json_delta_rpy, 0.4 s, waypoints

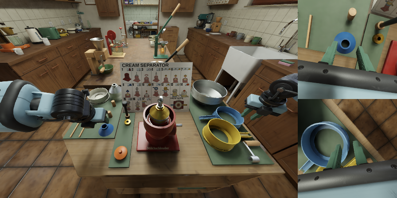R 522 -503 891, 15 -10 -98, -50 -86 1, 28. L 485 225 898, 38 1 -92, 2 -100 0, 46. Base. Head 0 42. Camera 208 0 1289, 74 0 -67, 0 -100 0

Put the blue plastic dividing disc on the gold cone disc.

{"right": {"position": {"x": 0.1, "y": -0.1, "z": 0.0}}, "left": {"position": {"x": -0.7, "y": 3.0, "z": -52.1}, "rotation": {"roll": -0.1, "pitch": -0.2, "yaw": 0.0}}, "base": {"forward": -0.1, "left": 0.0, "turn_left": 0.0}}
